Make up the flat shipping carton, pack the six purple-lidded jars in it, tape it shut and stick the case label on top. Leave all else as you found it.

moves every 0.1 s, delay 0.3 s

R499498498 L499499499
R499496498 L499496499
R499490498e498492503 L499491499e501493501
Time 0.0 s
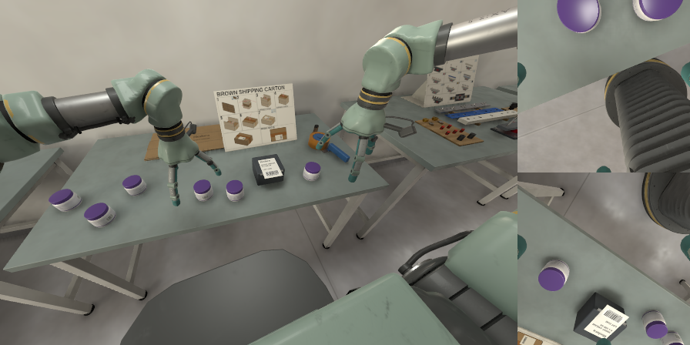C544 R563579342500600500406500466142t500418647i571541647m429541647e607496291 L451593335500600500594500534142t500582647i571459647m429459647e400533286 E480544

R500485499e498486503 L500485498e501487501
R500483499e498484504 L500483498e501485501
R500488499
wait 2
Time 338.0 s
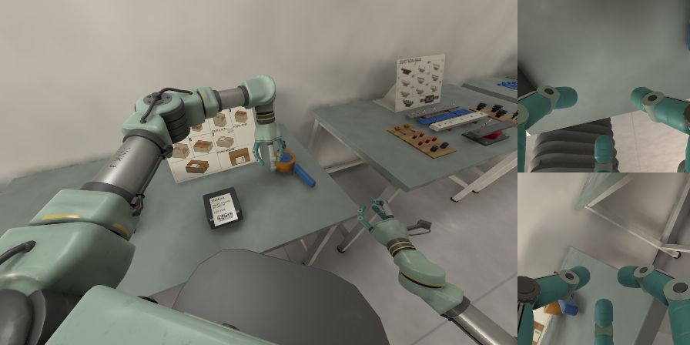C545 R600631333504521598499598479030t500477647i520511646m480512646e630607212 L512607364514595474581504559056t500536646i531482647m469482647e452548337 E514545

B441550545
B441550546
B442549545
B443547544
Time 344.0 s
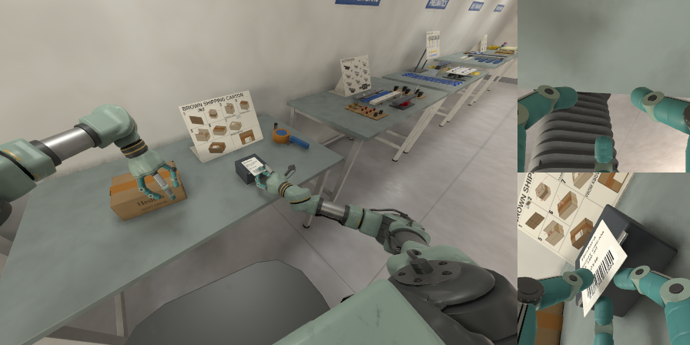C542 R504632391444521581512598483023t500481646i517510646m483510646e597611306 L427608342527595488528504596056t500536646i531482647m469482647e394549280 E477542

Rt500505500i496498500m504498500
Rt500505500i496498500m504498500
Rt500505500i495497500m505497500
Rt500505500
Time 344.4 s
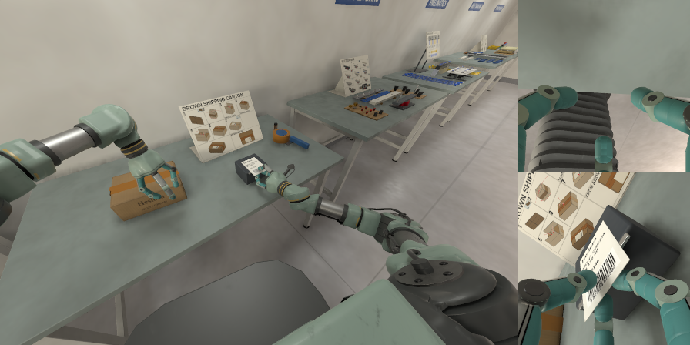C542 R504632391444521581512598483015t500485647i513508647m486508647e596611306 L427608342527595488528504596056t500536646i531482647m469482647e393549280 E477542

Rt500505500i495497500m505497500
Rt500500499i495497500m505497500
Rt500506496i492495495m508495495
Rt500516490i481489485m519489485
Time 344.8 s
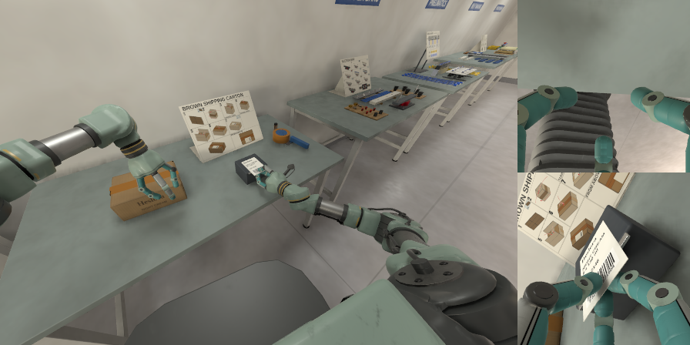C542 R504632391444521581511598483003t500491647i508505647m491505647e596611306 L427608342527595488528504596056t500536646i531482647m469482647e393549280 E477542

Rt500525485i473484475m528484475
Rt500525484i472484474m528484474
Ri473484475
Rm527484475
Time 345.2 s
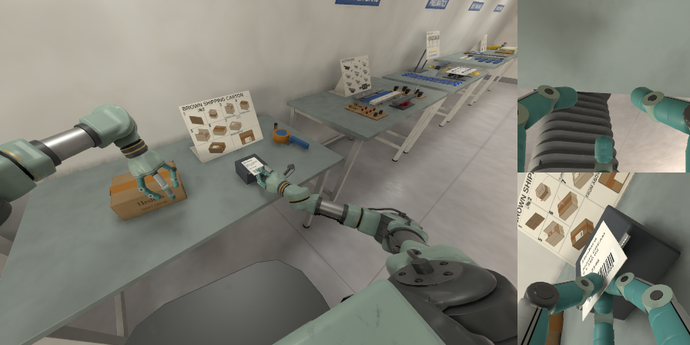C542 R504631391444521581511598483000t500491646i505503646m494503646e596611306 L427608342527595488528504596056t500536646i531482647m469482647e394549280 E477542

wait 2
R502498496
R504497493
R508494487
R513492480
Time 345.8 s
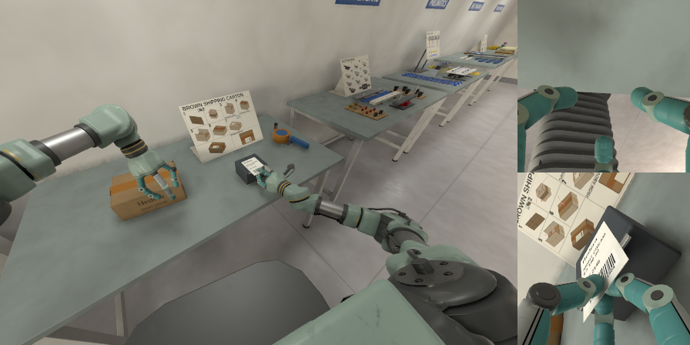C542 R504631391444520581511598483000t500493646i505503646m495503646e596611306 L427608342527595488528504596056t500536646i531482647m469482647e394549280 E477542

R518487473
R520483470
R523480466
R523476464
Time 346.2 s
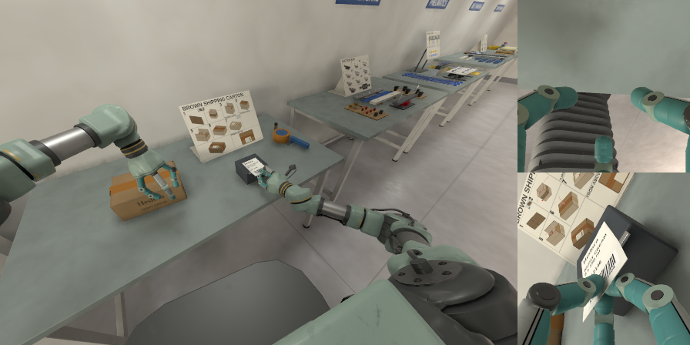C542 R506631389444521581512598483000t500493646i505503645m495503645e599610305 L427608342527595488528504596056t500536646i531482647m469482647e394549280 E477542

R522471466
R519465470501499500500
R514458478
R509455484
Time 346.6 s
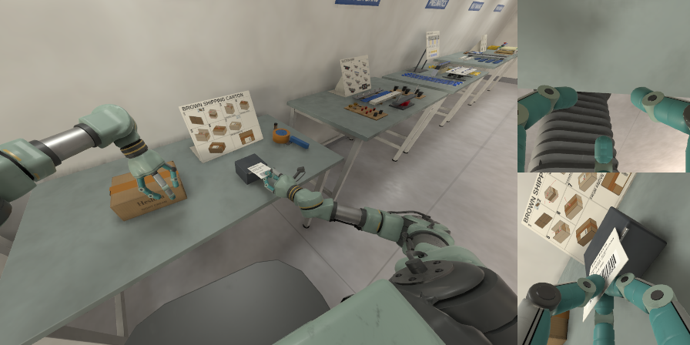C542 R512626379445521581512598483000t500493646i505503645m495503645e608605300 L427608342527595488528504596056t500536646i531482647m469482647e393549280 E477542

R504463491
hold
hold
hold
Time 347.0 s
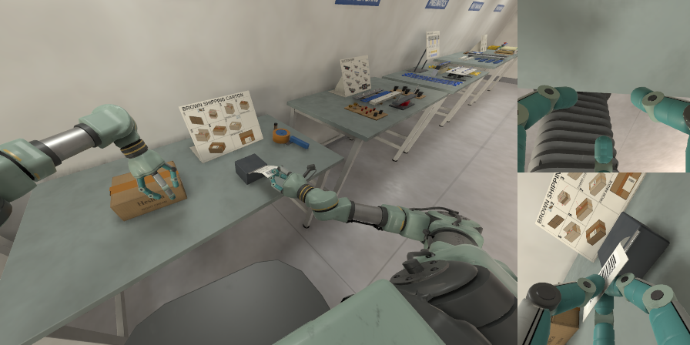C542 R517615372444520580512598483000t500493646i505503645m495503645e615596299 L427608342527595488528504596056t500536646i531482647m469482647e393549281 E477542

hold
hold
B503501504
B512502515
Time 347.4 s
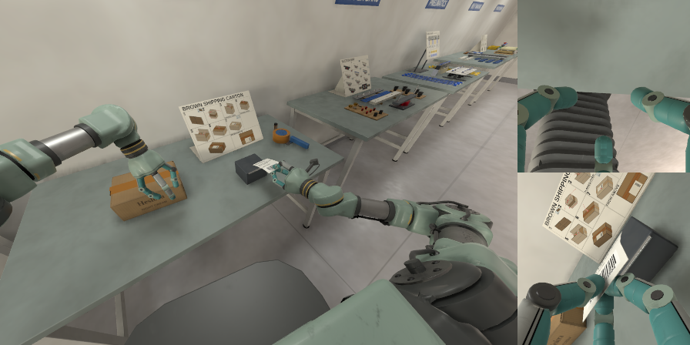C542 R518609371444520580512598483000t500493646i505503645m495503645e617592300 L427608342527595488528504596056t500536646i531482647m469482647e393549281 E477542

B525504530
B537507544
B544509552
B545509553
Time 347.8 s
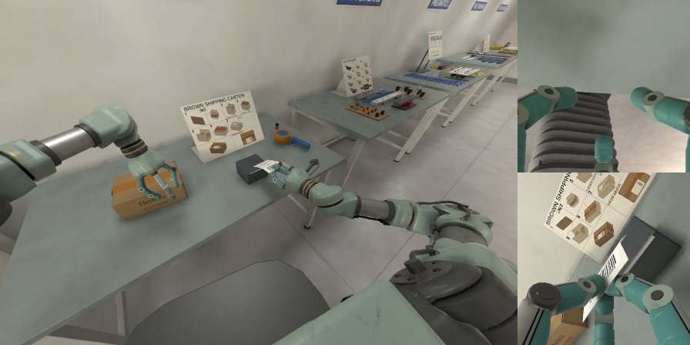C542 R517609371444520580511598484000t500493646i505503645m495503645e616593301 L426608343527596488528504596056t500536646i531482647m469482647e392549282 E477542

B540507547
B530505535
B516503519
hold
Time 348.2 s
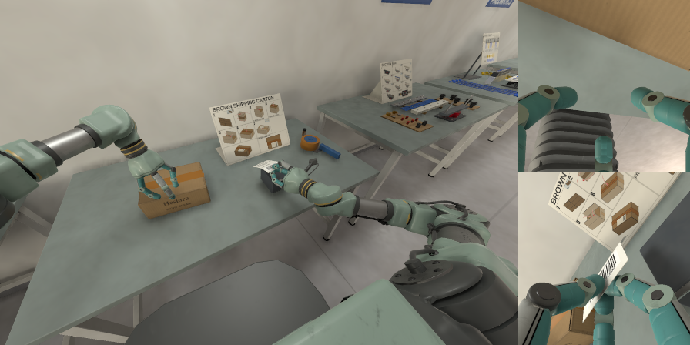C542 R517610371444521580512598483000t500493646i505503645m495503645e616593299 L426609343528595488528504596056t500536646i531482647m469482647e394550280 E477542

hold
hold
hold
hold
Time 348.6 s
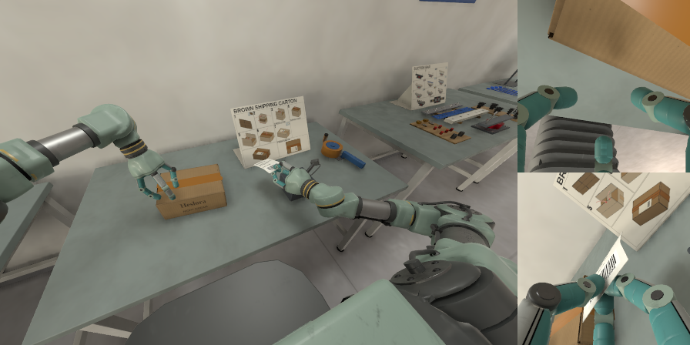C542 R518609370444520580512598483000t500493646i505503645m495503645e618592298 L427608341528595488528504596056t500536646i531482647m469482647e394549279 E477542

hold
hold
hold
hold
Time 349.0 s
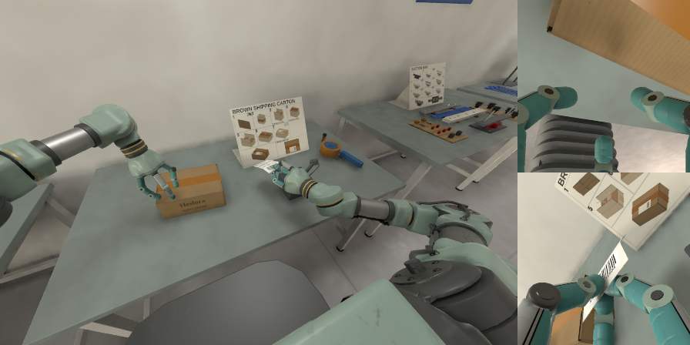C542 R518609371444520580512598484000t500493646i505503645m495503645e617593300 L426608343527595488528504596056t500536646i531482647m469482647e393549281 E477542

hold
hold
hold
hold
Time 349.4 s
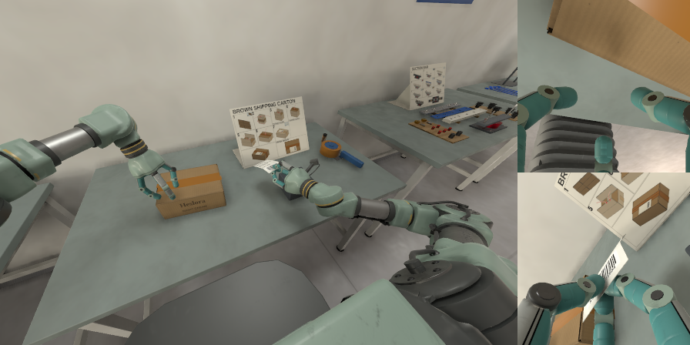C542 R518609371444520580512598484000t500493646i505503645m495503645e617593300 L427608342527595488528504596056t500536646i531482647m469482647e393549281 E477542

R486495497500496503500 L487498495500497502500
R472492496500492506500 L472496491499493504500
R455489495499485509500 L455495487499487507500
R446487494498479511500 L445494485499482510500
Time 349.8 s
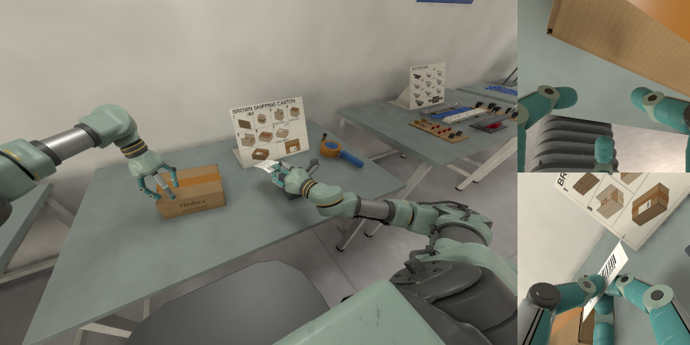C542 R518609371444520580512598484000t500493646i505503645m495503645e617593300 L427608342527595488528504596056t500536646i531482647m469482647e393549281 E477542

R441487494498472512500 L439494483499477512500
R440486494498467511500 L436494482499475514500e478486475
R442487494500463508500 L436494482500474514500e479486475
R445486494501462504500 L438493483501476513500e482487479
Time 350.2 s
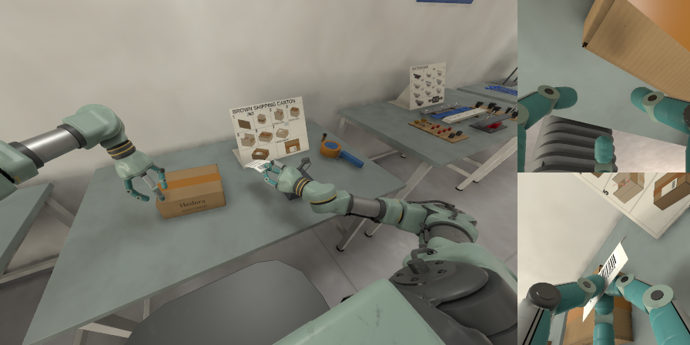C542 R507607370433516573506598484000t500493646i505503645m495503645e612596303 L416608340523597490517506598056t500536646i531482647m469482647e388548276 E477542

R450486496502463500500 L445494485501480510500e485492481
R454486497502466497500 L453495487501485507500e489495486
R455487497503467492500e454444551 L466497490501490505500
R454487497505467488500e445441549 L479497493
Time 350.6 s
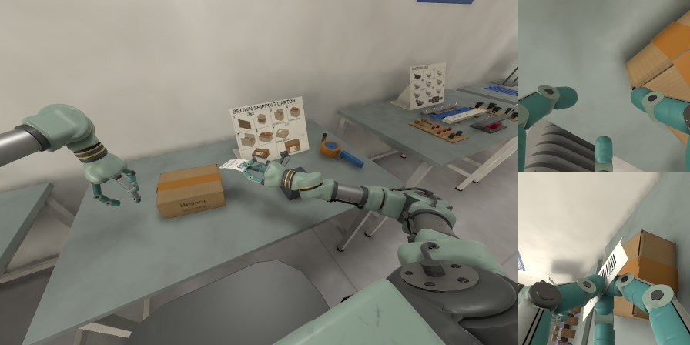C542 R488603368411509545502599484000t500493646i505503645m495503645e605593313 L397606335511599494490507599056t500536646i531482647m469482647e381543268 E477542

R450487496506467483500
R446486496507469479500
R442486495508473476500
R438486494509477474500
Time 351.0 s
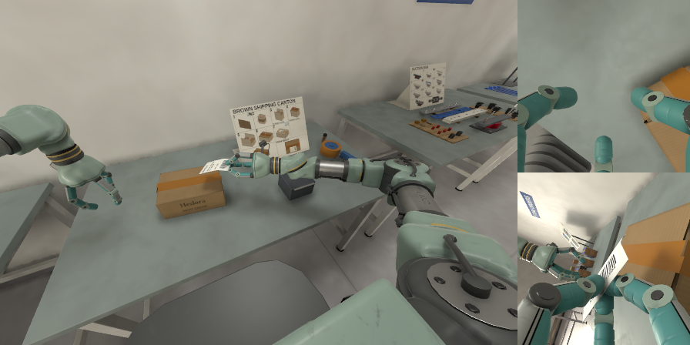C542 R473600366401513511511599490000t500493646i505503645m495503645e593577328 L384605332505600496476505597056t500536646i531482647m469482647e378542264 E477542

R441492493509483477500
R448498494507489482500
R463503495
R479503496502498494500
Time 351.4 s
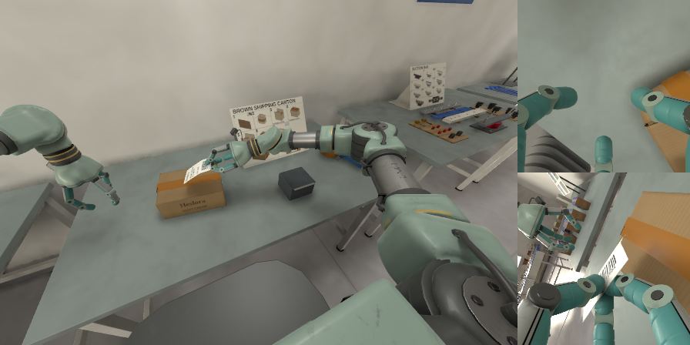C542 R456597364408534483534594504000t500493646i505503645m495503645e570558340 L383605332505600496476505597056t500536646i531482647m469482647e378541263 E477542

R491501498
R498500499501500499500
R500499499
hold
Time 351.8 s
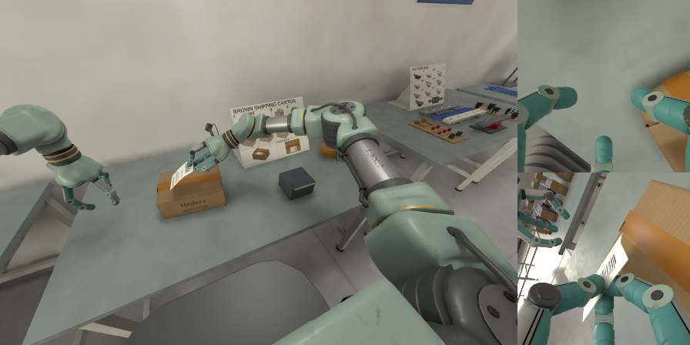C542 R443598363416550476548587513000t500493646i505503645m495503645e551549342 L384605332505600496476505597056t500536646i531482647m469482647e378541263 E477542

hold
L501499499
hold
R502499499 L503499500
hold
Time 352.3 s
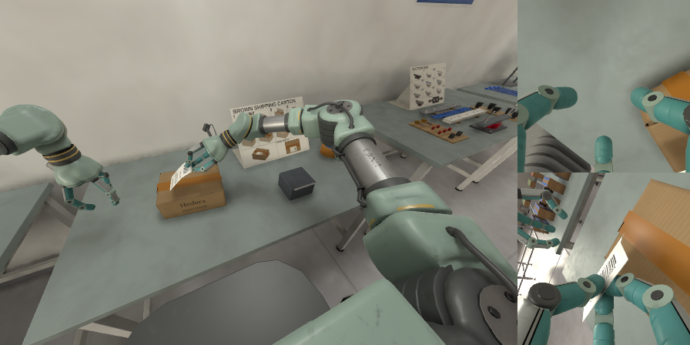C542 R442598363417550477548586514000t500493646i505503645m495503645e551549342 L384605332505600496476505597056t500536646i531482647m469482647e378541263 E477542

hold
hold
hold
R501512499
R500524500e493517500
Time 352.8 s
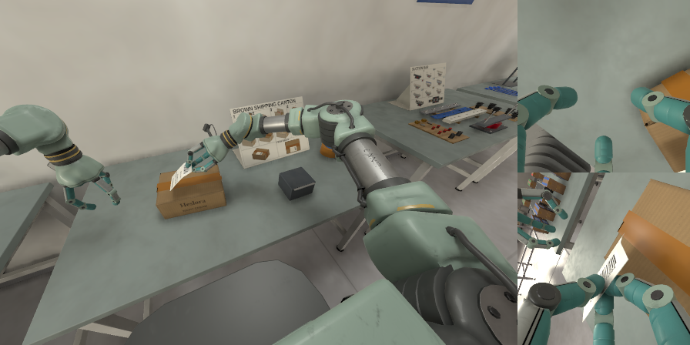C542 R442598363417550477548587514000t500493646i505503645m495503645e551549342 L384605332505600496476505597056t500536646i531482647m469482647e378541263 E477542

R500533499
R499533499
R504529500
R509526501
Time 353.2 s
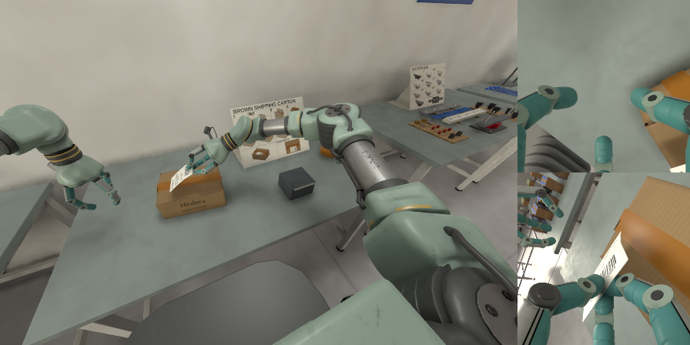C542 R442602363417550477548586514000t500493646i505503645m495503645e551550342 L384605332505600496476505597056t500536646i531482647m469482647e378541263 E477542

R514524502
R515523503
R513522502
R510520502
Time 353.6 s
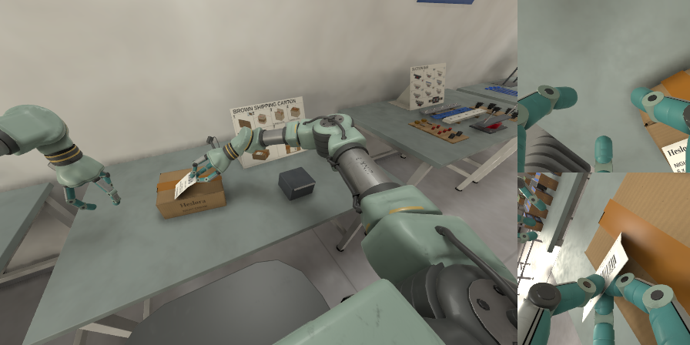C542 R443612363417550476548586514000t500493646i505503645m495503645e550557342 L384605332505600496476505597056t500536646i531482647m469482647e378541263 E477542

R507517500
R505513500t500518489i479487483m521487483
Rt500506497i492495495m508495495
Rt500499500i501500500m499500500
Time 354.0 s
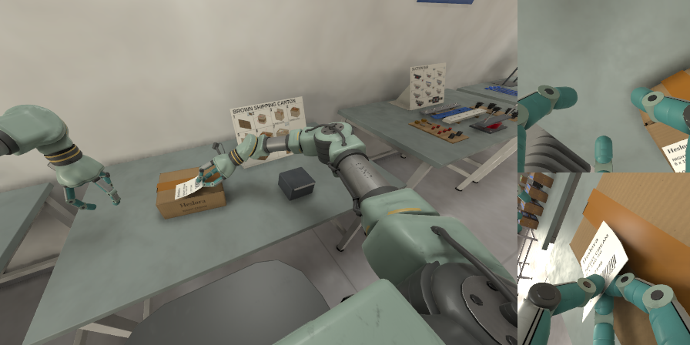C542 R447619364417550477548587514000t500493646i505503645m495503645e552562342 L384605332505600496476505597056t500536646i531482647m469482647e378541263 E477542

Rt500498500i502501500m498501500
Rt500497500i502501500m497501500
Rt500497499i503501499m497502499
Rt500494500i505502500m493504501
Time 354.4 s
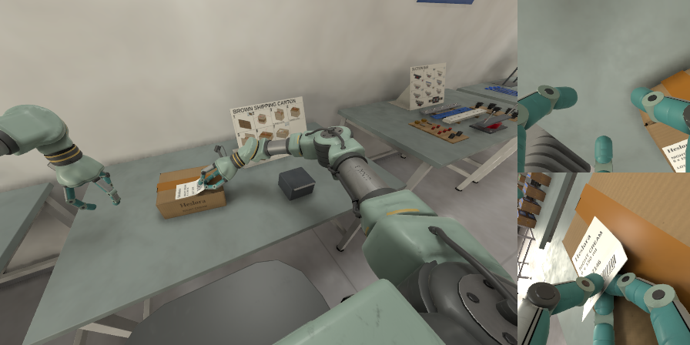C542 R448622364417550477548587514000t500491646i506505646m494504646e552565342 L384605332505600496476505597056t500536646i531482647m469482647e378541263 E477542

Rt500496500i505502500m492504501
Rt500497501i504502501m491504502
Rm491504502
Rm491503503 L501498498
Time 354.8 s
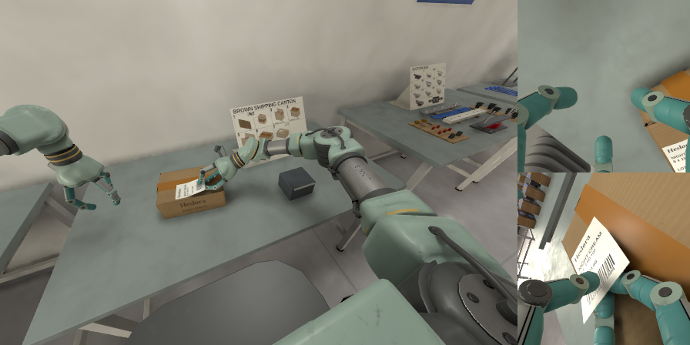C542 R448622365417550477548587514008t500486646i510507646m492506645e552565342 L384605332505600496476505597056t500536646i531482647m469482647e378541263 E477542

Ri501500500m491502503
Rm491502503
hold
Rm492501503
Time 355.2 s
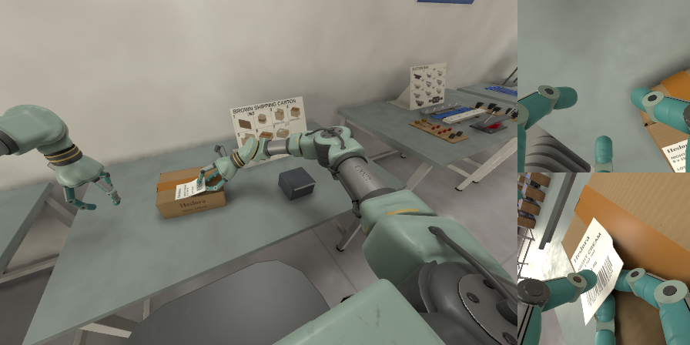C542 R448622365417550477548587514015t500484647i513508647m488509645e552565342 L384605332505600496476505597056t500536646i531482647m469482647e378541263 E477542

hold
Rm499500501
R502499499t500495500i504502500m497503500
R507497500i505503500m497504499
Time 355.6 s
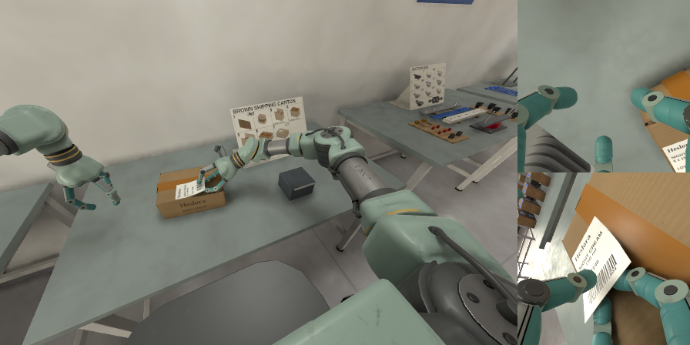C542 R448621364417550477548587514020t500484647i514508646m480509648e552565342 L384605332505600496476505597056t500536646i531482647m469482647e378541263 E477542

R514495502i504502500m498504499
R524492506t500497500i504502501m497505500
R529488507500500499500i502501500m498504500
R516474503502500492500m500502500e503466502
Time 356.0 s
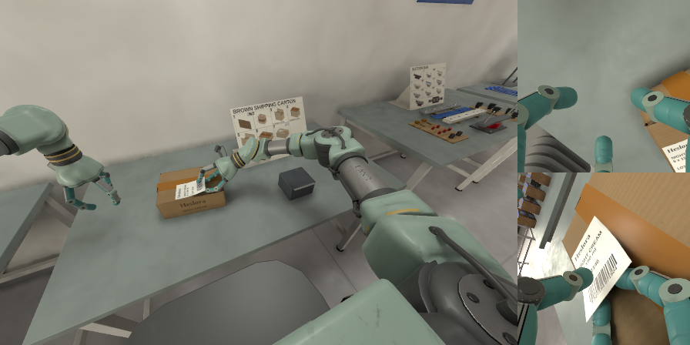C542 R449621365417550476548587514026t500480647i517510646m479510647e552565342 L384605332505600496476505597056t500536646i531482647m469482647e378541263 E477542

R495462497505500484500m502499500e479441502
R469462490506500479500m503498500e450432500
R451473485507500478500
R442492482505500482500
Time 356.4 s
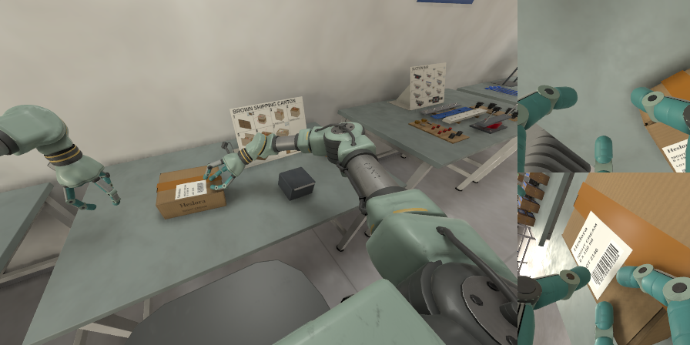C542 R455616366420555477553584515031t500477647i519511646m478514647e556557342 L384605332505600496476505597056t500536646i531482647m469482647e377541263 E477542

R439505481505500486500
R441518482
R445525483
R458527486
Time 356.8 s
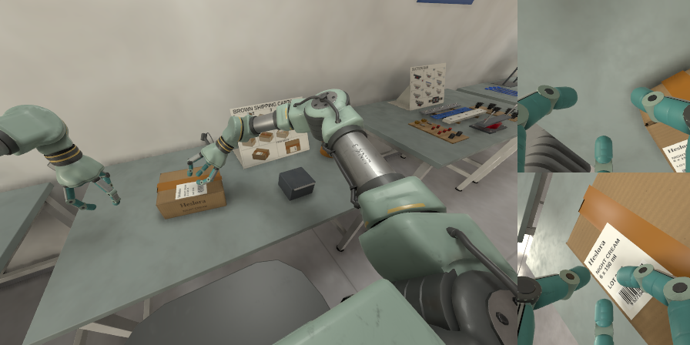C542 R442611363432570480568571519029t500477647i519511646m480512647e542543341 L384605332505600496476505597056t500536646i531482647m469482647e378541263 E477542

R473523490
R488517494
R499511498
R510506501
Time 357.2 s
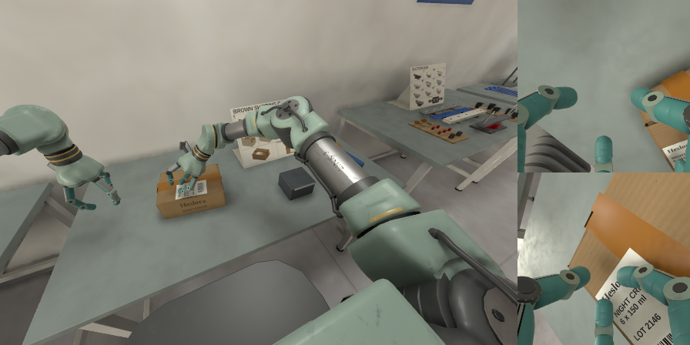C542 R426618358436574482571567520029t500477647i519511646m480512647e523546338 L384605332505600496476505597056t500536646i531482647m469482647e378541263 E477542

R520504504
R530503507i501502501
R537502510m499504501e527497507
R542501511i501505502m498506501e531498508
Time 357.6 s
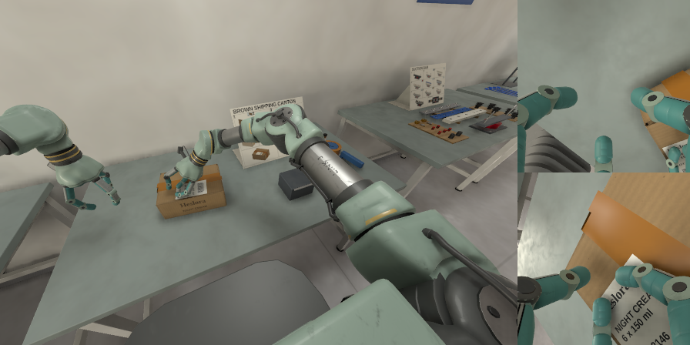C542 R424622358435574482571567520027t500477647i519509646m481509646e520550337 L384605332505600496476505597056t500536646i531482647m469482647e378541263 E477542

R544501511e532497507
R541501510i502506502m498507501
R537501508i502507501m498507501
R529499506m498507502
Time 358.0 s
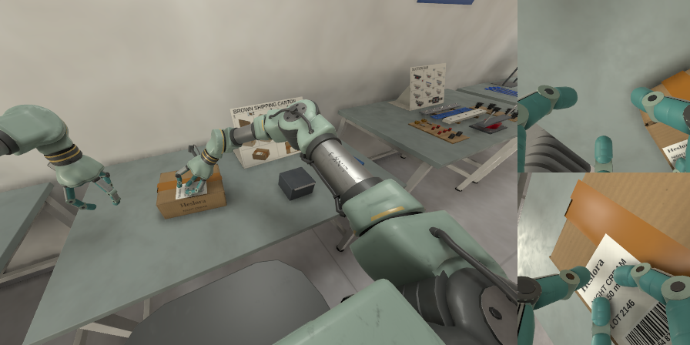C542 R434622361435574482571567520027t500477647i519508646m481508646e528548340 L384605332505600496476505597056t500536646i531482647m469482647e378541263 E477542

R521496504i502507501m498507502
R513496502i502507502m498507502
hold
Rm498505501
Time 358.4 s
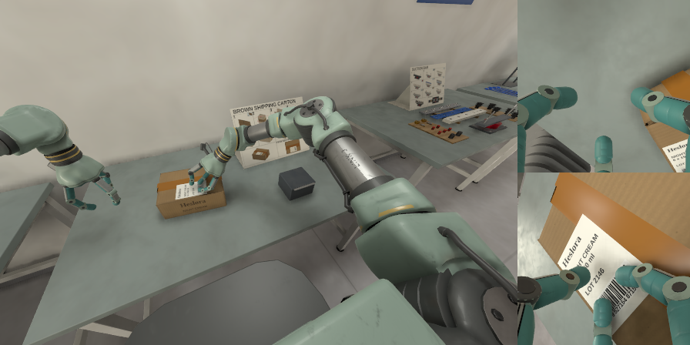C542 R444621364435574482571568520028t500477647i519510646m481510646e537547341 L384605332505600496476505597056t500536646i531482647m469482647e378542263 E477542

R503499499
Rm498503501
Ri501502500m498502501
R503499499t500497500i504503500m496503501
R504493499m495503501
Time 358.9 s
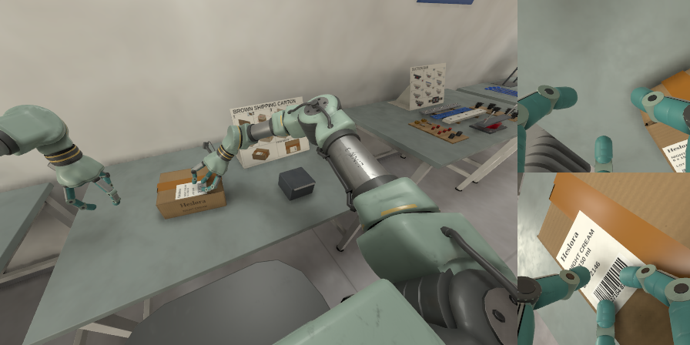C542 R446620364435574482571567520032t500477647i520514647m480514647e539546341 L384605332505600496476505597056t500536646i531482647m469482647e378541263 E477542

R505485500t500496500i505503500m494503500
R509472501t500495500i506503500m492504500
R514461503i503499500m497500500
R521452504t500494500i504500500m496500500
R527449506m499499500
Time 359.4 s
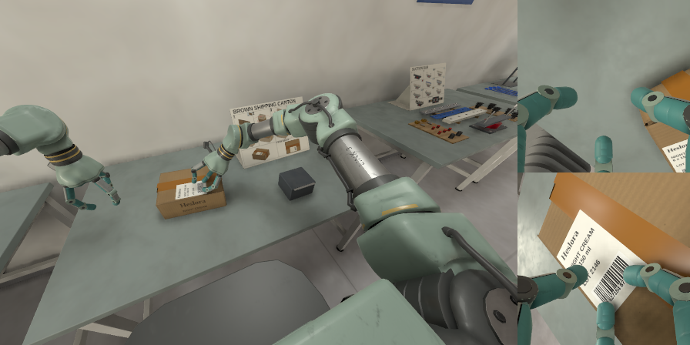C542 R447619364435574482571567520040t500474647i524516647m476516647e540545341 L384605332505600496476505597056t500536646i531482647m469482647e378541263 E477542

R530452507t500493499i505503499m495502499
R529460506t500495499
R521473504t500496500
R513485502
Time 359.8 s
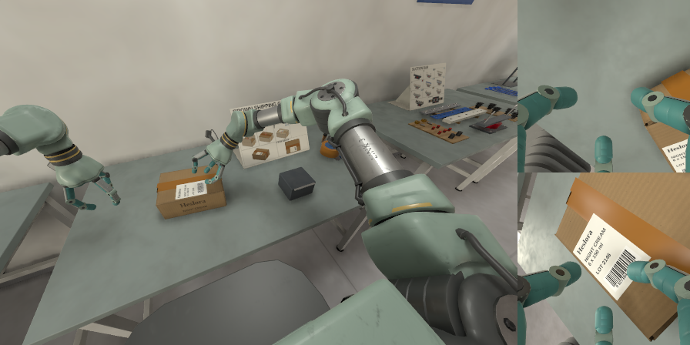C542 R452607365435574482571567520050t500467647i529517647m471517647e546537340 L384605332505600496476505597056t500536646i531482647m469482647e378541263 E477542

R505493500
hold
hold
hold
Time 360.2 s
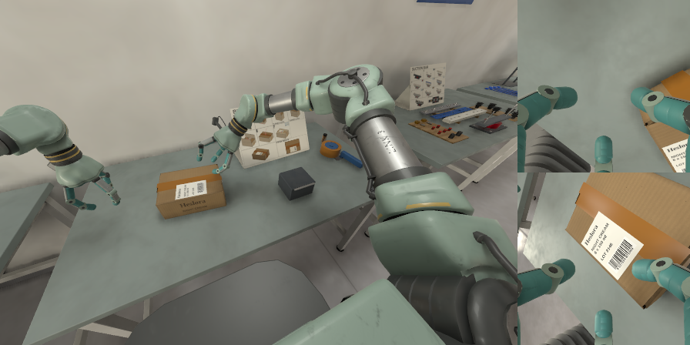C542 R458597367435574482571567520059t500462646i532519646m467519646e552531339 L384605332505600496476505597056t500536646i531482647m469482647e378541263 E477542

hold
hold
hold
hold
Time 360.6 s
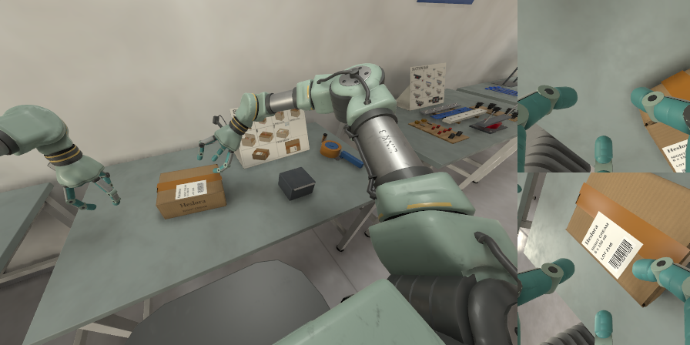C542 R459597368435574482571567520060t500462647i532519646m467519646e553531339 L384605332505600496476505597056t500536646i531482647m469482647e378541263 E477542

hold
hold
hold
hold
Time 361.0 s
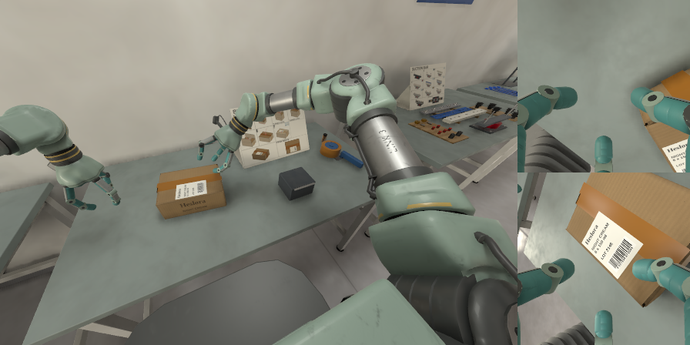C542 R459597367435574482571567520060t500462647i532519646m467519646e553531339 L384605332505600496476505597056t500536646i531482647m469482647e378541263 E477542

done
